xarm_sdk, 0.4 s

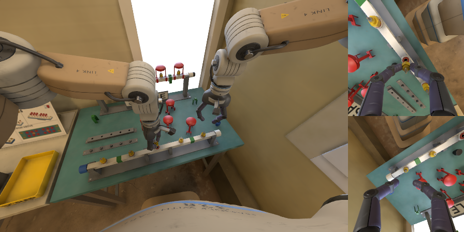R 379 -201 212, -1 1 -100, 44 90 0, 30, tips 0 -23 146, 0 23 146. L 349 28 133, 0 0 -100, -90 43 0, 12, tips 0 15 146, 0 -14 146. Base. Camera 97 -13 587, 65 -10 -75, -15 -99 0
right.set_servo_cartesian([379.5, -201.0, 211.8, 179.8, -0.4, 154.2])
right.set_gripper_position(199)
right.move_thumb(0.0, -23.4, 146.3)
right.move_index(0.0, 22.8, 146.1)
left.set_servo_cartesian([348.7, 27.9, 133.2, 179.9, 0.0, -115.4])
left.set_gripper_position(84)
left.move_thumb(0.0, 14.9, 145.9)
left.move_index(0.0, -14.1, 146.1)
base.move(0.0, 0.0, 0.0)

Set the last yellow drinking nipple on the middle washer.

right.set_servo_cartesian([379.4, -201.2, 211.8, 179.8, -0.4, 154.2])
right.set_gripper_position(200)
right.move_index(0.0, 22.9, 146.1)
left.set_servo_cartesian([348.7, 27.0, 122.2, 180.0, 0.1, -115.5])
left.set_gripper_position(1)
left.move_thumb(0.0, 2.5, 140.8)
left.move_index(0.0, 5.1, 137.4)
